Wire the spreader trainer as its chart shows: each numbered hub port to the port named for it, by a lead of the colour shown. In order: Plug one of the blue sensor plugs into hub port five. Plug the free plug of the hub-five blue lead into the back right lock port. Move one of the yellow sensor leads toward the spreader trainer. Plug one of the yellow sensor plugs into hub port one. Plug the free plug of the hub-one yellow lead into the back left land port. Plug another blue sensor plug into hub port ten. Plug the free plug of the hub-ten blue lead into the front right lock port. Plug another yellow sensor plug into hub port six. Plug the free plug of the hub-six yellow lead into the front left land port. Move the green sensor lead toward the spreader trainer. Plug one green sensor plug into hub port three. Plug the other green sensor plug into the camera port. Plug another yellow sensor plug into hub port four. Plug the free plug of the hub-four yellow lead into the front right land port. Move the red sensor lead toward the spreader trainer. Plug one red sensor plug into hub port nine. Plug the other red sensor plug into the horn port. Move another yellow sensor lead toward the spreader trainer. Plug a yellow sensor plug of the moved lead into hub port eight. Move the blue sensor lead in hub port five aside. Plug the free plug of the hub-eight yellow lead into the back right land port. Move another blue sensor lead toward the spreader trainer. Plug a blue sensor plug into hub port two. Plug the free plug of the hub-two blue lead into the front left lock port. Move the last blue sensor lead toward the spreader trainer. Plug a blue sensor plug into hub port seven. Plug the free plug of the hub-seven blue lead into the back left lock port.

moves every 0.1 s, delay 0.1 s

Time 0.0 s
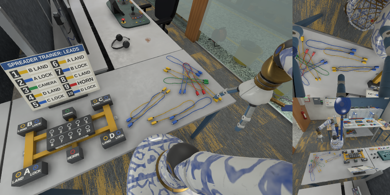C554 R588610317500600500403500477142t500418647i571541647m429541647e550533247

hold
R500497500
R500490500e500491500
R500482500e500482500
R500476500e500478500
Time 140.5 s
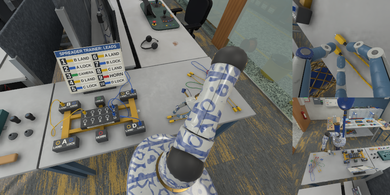C554 R550682354432571484569570516024t500480647i517510647m483509646e565567335

R500500500500499500500
R497501499500496500500
R494502499500492499500
R492503499500488499500
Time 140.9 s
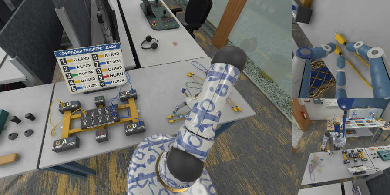C554 R549682353432571482569570518024t500480647i517510647m483509646e564567335

R490504498500484499500
R488504497500483500500
R488504498500483500500
R489505498500485501500
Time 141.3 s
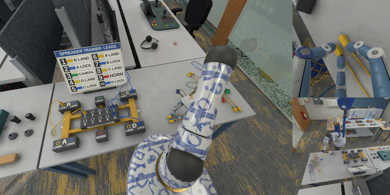C554 R546684352438572469564569532024t500480647i517510647m483509646e559569339

R490506498499487501500
R492508498499491501500
R493509498
R497508499500501500500
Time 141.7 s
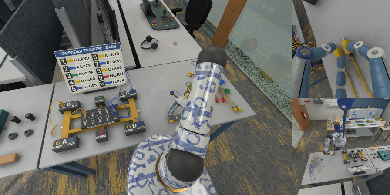C554 R541687351444571456556571543024t500480647i517510647m483509646e555572343

R499506499501504499500
R500504499501509499500
R500501499501514499500
R501501499500516500500
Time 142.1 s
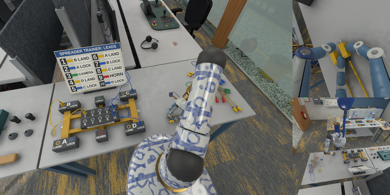C554 R541689351442571460559570540023t500480647i517509647m483509646e556573343

R501500499500516500500i500502500m500501501
R501500500500516500500
R500501500500514501500i501503500m499502501
R500503499500510501500
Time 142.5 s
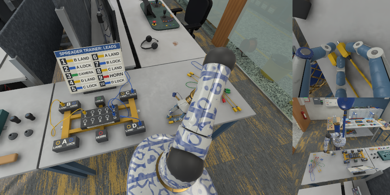C554 R541689351435572475567570525022t500480647i516509646m483509646e561571339

R500504500500506501500m499503501
R500504500500503501500i501504502
R499503500m498505502
Ri502506502m498506502
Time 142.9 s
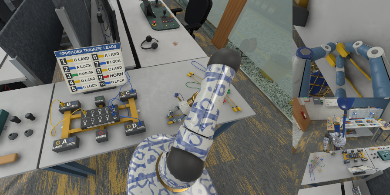C554 R541690351431571482568571518021t500480647i516507645m484506646e564571338

Ri502507502m498507502
Rt500503500i499504502m501504502
Rt500505500i497501501m504501501
Rt500505500i496501501
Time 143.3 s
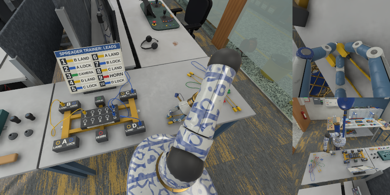C554 R541690351431571482568571518019t500481647i516506646m484506646e564571338

Rt500505500i495500501m505500501
Rt500505500i496500501m505500501
Rt500505500i500503501m500503501
Rt500505500i501504500m500504500
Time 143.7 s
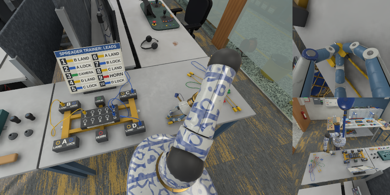C554 R541690351431571483568571518010t500488647i513504647m487504647e564571338

Rt500503498i494500497m507500497
Rt500507496i488496495m513496495
Rt500510494i482492491m518492491
R500500500t500511494
R500493500i483494491
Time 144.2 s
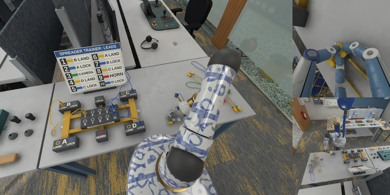C554 R540690351431570482568571518007t500490646i512503646m488503646e564571338

R499485500t500509495m517494490
R499480499t500506496i482494490m518494489
R500479499t500506497
R500481500i483494491m517495491
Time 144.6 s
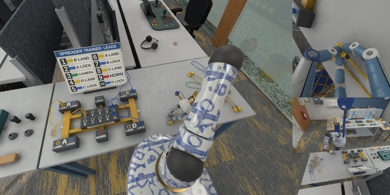C554 R540684351432571483568571518005t500493644i512504646m488503646e563567336

R500483500
R500490500
Ri482494490m518495490
hold
